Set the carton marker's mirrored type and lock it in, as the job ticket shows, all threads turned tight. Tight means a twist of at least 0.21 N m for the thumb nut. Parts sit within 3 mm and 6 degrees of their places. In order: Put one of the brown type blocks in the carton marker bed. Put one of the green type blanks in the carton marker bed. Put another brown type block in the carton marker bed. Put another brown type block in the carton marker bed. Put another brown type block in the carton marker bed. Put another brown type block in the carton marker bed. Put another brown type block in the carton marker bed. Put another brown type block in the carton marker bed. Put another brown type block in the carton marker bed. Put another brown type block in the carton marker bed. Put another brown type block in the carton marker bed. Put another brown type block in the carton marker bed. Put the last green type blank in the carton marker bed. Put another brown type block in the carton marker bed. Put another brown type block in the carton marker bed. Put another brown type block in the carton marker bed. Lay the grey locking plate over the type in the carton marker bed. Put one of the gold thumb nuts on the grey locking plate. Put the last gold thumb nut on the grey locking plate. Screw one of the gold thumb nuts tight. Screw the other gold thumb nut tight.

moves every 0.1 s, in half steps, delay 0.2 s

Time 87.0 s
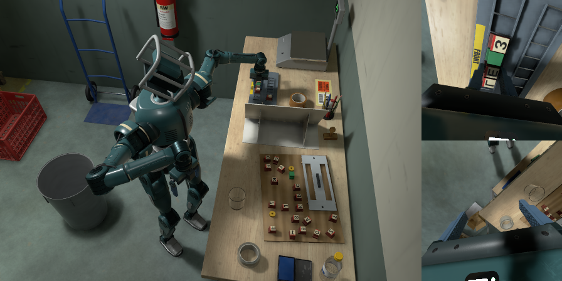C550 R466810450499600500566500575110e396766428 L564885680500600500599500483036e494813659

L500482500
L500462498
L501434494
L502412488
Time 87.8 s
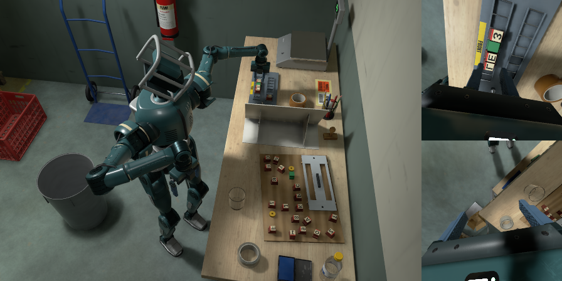C550 R466810450499600500566500575110e396766428 L565867677500600500599500483036e492807661

L512408433500498502500e514478499
Re500500498 L512408433500496502500e521456498
L512410435e519440495
L512408435e522426492
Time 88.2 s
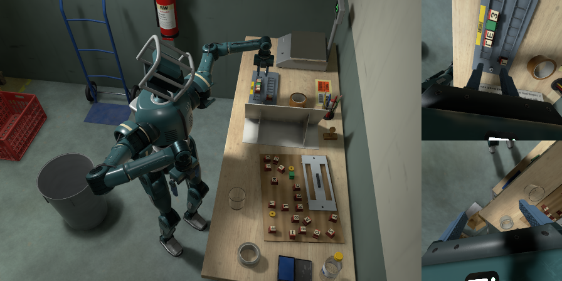C550 R466810450500600500566500575110e396766428 L567846664500600500599500485036e493802661

L512412435498498500500e521422487
L511418439e517428485
L508438455e515440484
L507458471e510458488
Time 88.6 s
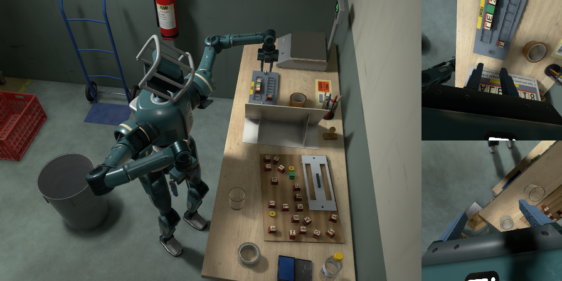C550 R466810450499600500566500575110e396767428 L570827651500600500599500486036e497788659

L504478487e505478493
hold
hold
hold
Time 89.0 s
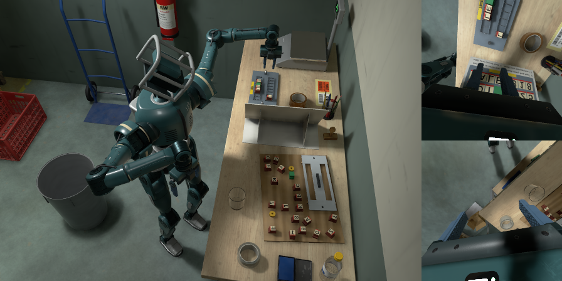C550 R466810450499600500566500575110e396767428 L571817644500600500599500487036e500779657

hold
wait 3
B502498497
L500502500 B506493487
B513485472
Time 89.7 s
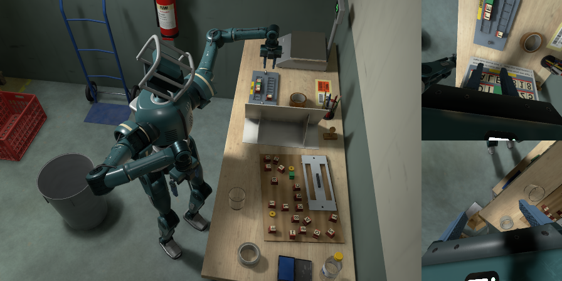C550 R466810450499600500566500575110e396767428 L571817644500600500599500487036e500779657

B519478458
B524472447
B528467439
B530464435
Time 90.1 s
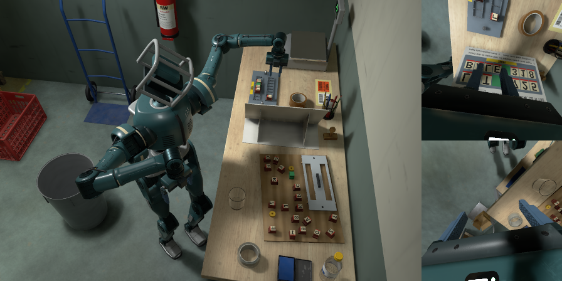C550 R457810439499600500573500569110e388767424 L579818622500600500598500478036e507779645

L498498500 B530464435
B528466437
B525470443
B520476454
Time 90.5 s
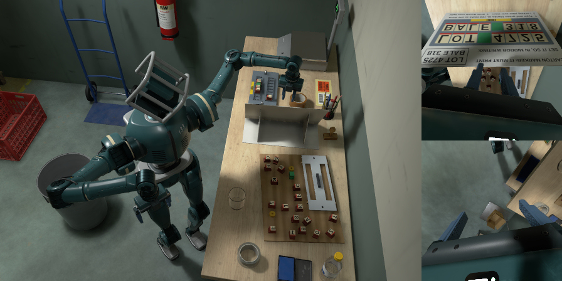C550 R435810417500600501584500554110e365767416 L589817574500600500592500460036e522779611

B515482466
B509490481
hold
hold
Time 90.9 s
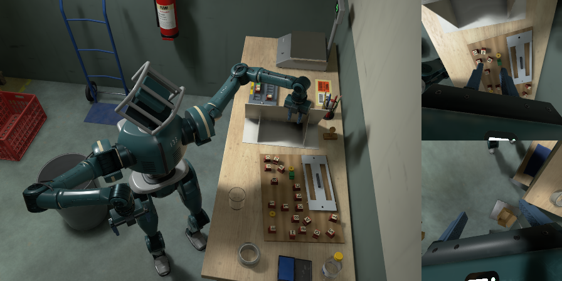C550 R418810405500600501590500543110e346767413 L590817542500600500586500449036e529779584

hold
hold
hold
hold
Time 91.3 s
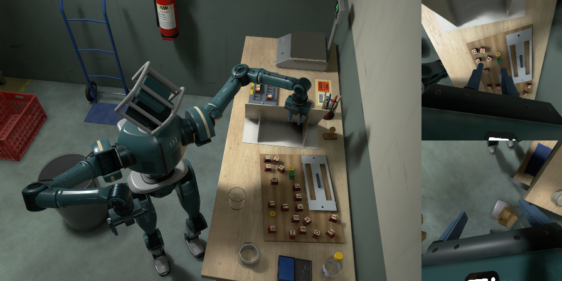C550 R418810406500600501590500543110e345767413 L591818542500600500586500449036e530779582

hold
L501508487500496500503
L503518469500490500500
L506532445500482500500
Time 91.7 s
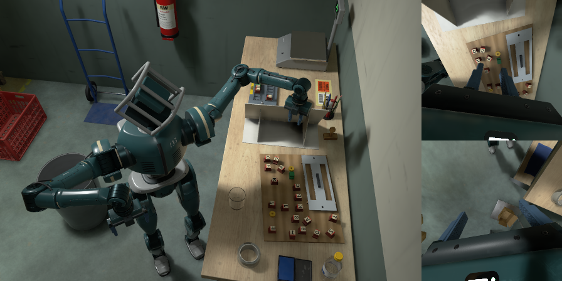C550 R418810406500600501590500543110e345767413 L591817542500600500586500449036e530779582

L510542428500476500500
L511550415500472500500
L510554409500468500500
L509554407500468500500
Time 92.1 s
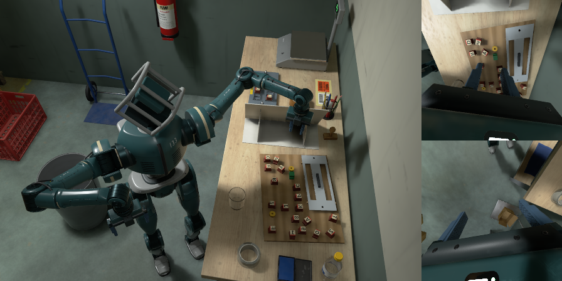C550 R418810405500600501590500543110e345767413 L592825529500600500592500461039e534780578

L511554407498468500500
L511554407498468500500
L511554407500468500500
L511556405500468500500
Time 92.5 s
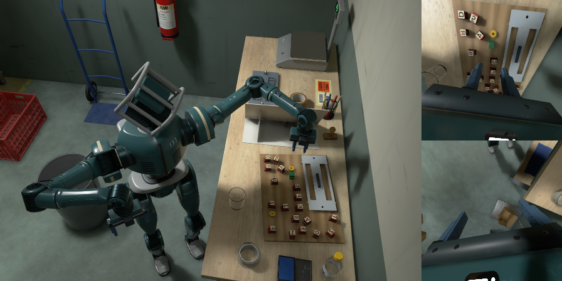C550 R418810405500600501590500543110e345767413 L594836510500600500599500484039e545785569

L511554407500468498500
L510554409500468498500
L510554409500468500500
L511552407498468500500
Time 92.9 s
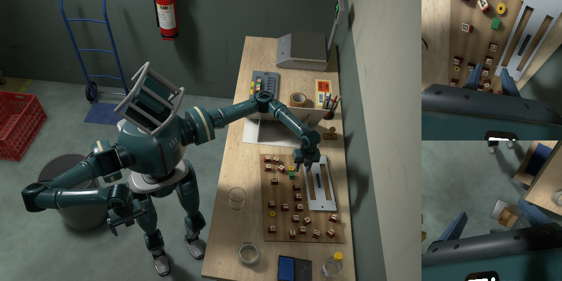C550 R418810405500600501590500543110e345767413 L597846493500600500600500504039e555796555

L511552407500468498500
L511552405500468498500
L511552407500470500500
L511550413500470500500e499530408
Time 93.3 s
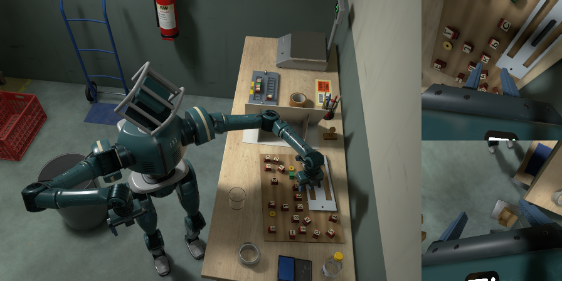C550 R418810405500600501590500543110e345767413 L599857474500600500596500527039e560809537

L510546420500472498500
L508532437500478498500
L505522458500486498500
L504514481
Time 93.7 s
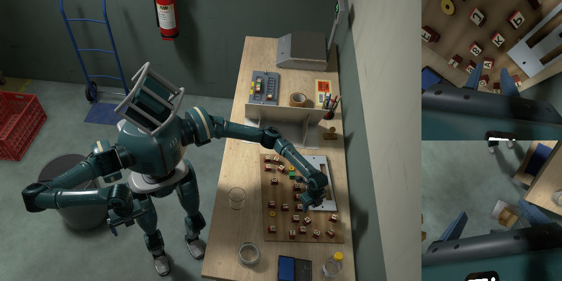C550 R418810405500600501590500543110e345767413 L601869453500600500587500549039e560817517

L503510493498498500500
hold
hold
hold
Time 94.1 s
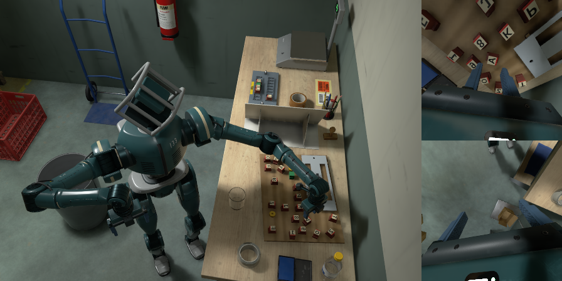C550 R418810405500600501590500543110e345767413 L602871449500600500585500553039e558819511

hold
hold
L499500502
hold
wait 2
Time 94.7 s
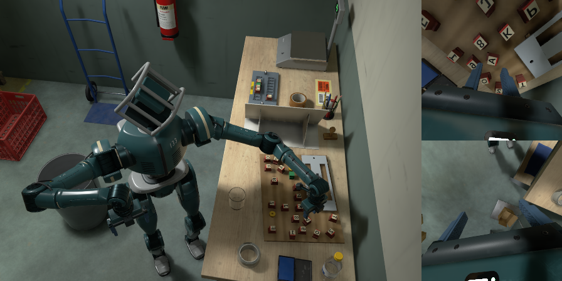C550 R418810405500600501590500543110e345767413 L602871450500600500585500553039e559819511

L502518500
L502538501
L502556501
L502560501
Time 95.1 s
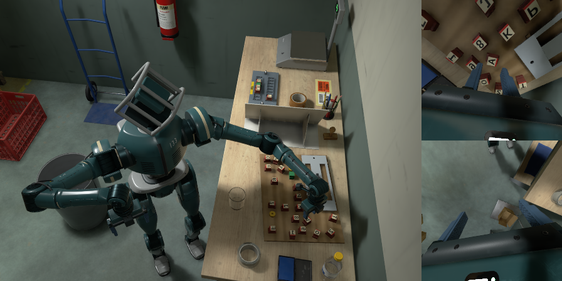C550 R418810405500600501590500543110e345767413 L602874450500600500585500553039e558819511

L502550500
L500534500
L500518500
hold
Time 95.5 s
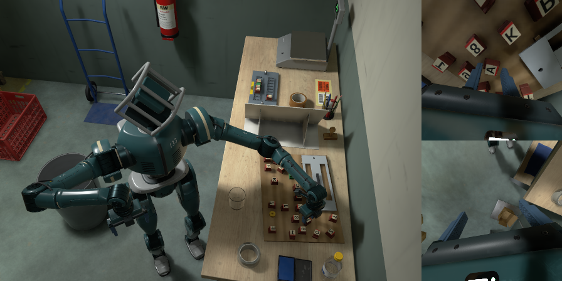C550 R418810405500600501590500543110e345767413 L602885450500600500585501553039e557823509

hold
L500498500502500500461
hold
hold
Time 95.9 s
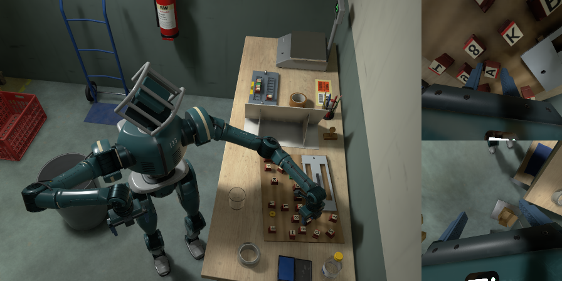C550 R418810405500600501590500543110e345767413 L602886450500600500585500553038e557824509

hold
hold
hold
L500484500
L500464500
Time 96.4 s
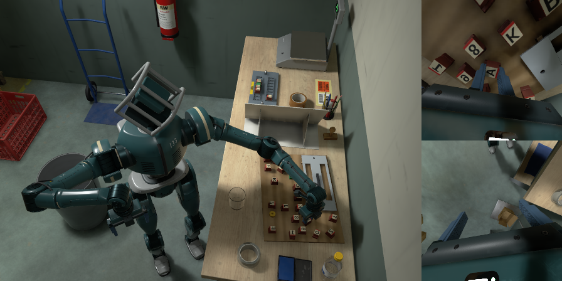C550 R418810405500600501590500543110e345767413 L602886450500600500585500553025e557824509

L500436502
L498416511500496500500
L497408531498488500500
L494412555500478500500
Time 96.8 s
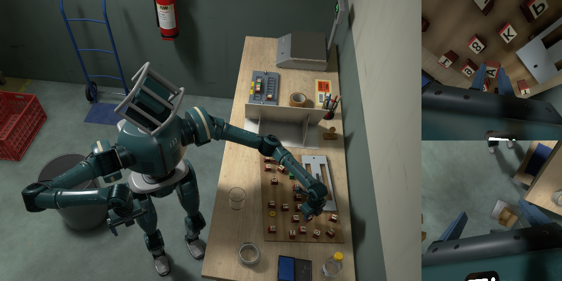C550 R418810405500600501590500543110e345767413 L602879450500600501585500553025e558822510

L494420573500470500500
L492430582500466502500e507460583
L491432586500464502500
L491432586500466502500
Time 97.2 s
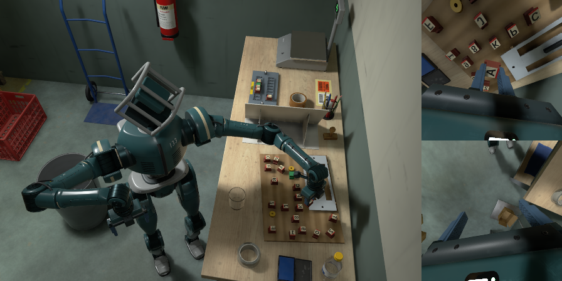C550 R418810405500600501590500543110e345767413 L601859462501600500574500567025e560815522

L491434586500466500500
L493432586500464500500
L493432586500464502500
L493432586500466502500
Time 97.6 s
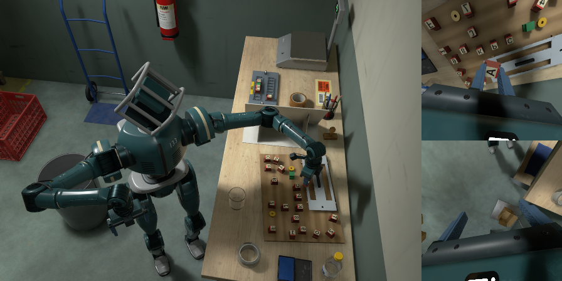C550 R418810405500600501590500543110e345767413 L600847478501600500558500581025e560806540

L491432586500466500500
L491432586500464500500
L493432584500464500500
L492434582500466502500
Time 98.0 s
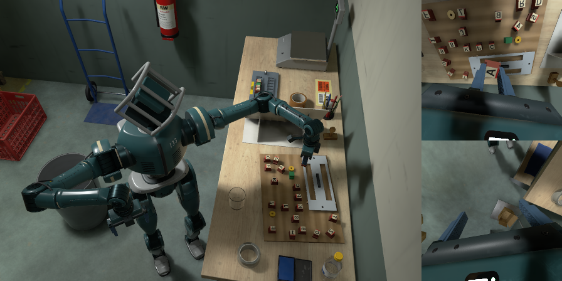C550 R418810405500600501590500543110e345767413 L597831498501600500532500595025e555796554

L492436582500468502500e465460545
L493442576500470502500e460448542
L495454557502476500500e464446531
L496468538500484500500e473454518
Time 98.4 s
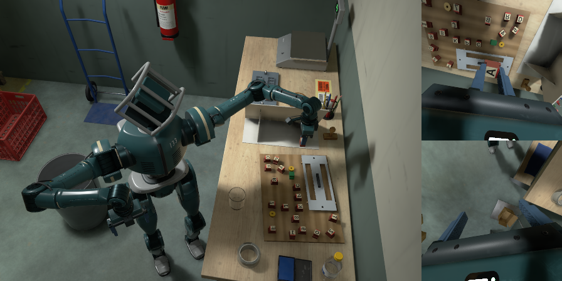C550 R418810405500600501590500543110e345767413 L596817515500600500508500600025e548788565

L500484518500492500500e484476510
hold
hold
hold
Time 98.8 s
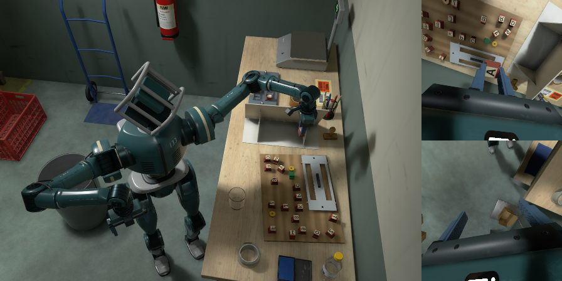C550 R418810405500600501590500543110e345767413 L595811522500600500498500600025e542779570

B500500501
B498502509
B494506523
B490510540
B486514554
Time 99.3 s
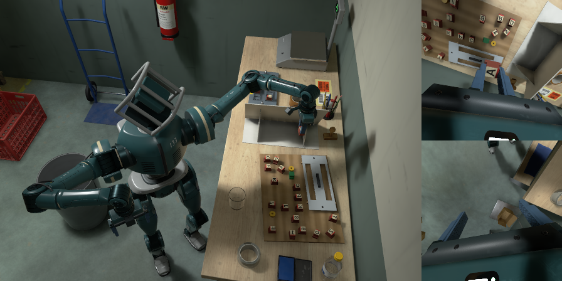C550 R419810405500600501590500544110e345767412 L595811525500600500497500600025e542779571

B484516565
B482517570
B482517572
L498500500 B483516569
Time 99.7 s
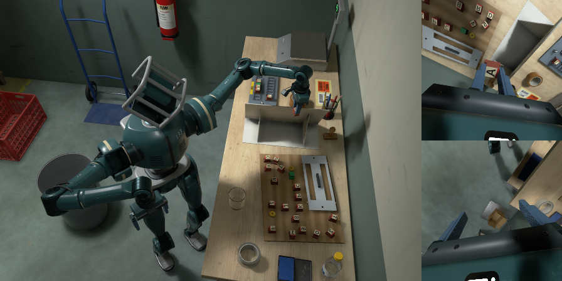C550 R439810414500600501581500558110e362767409 L593811560500600500480500598025e534779594

B485515562
B488512550
B491509536
B495504519
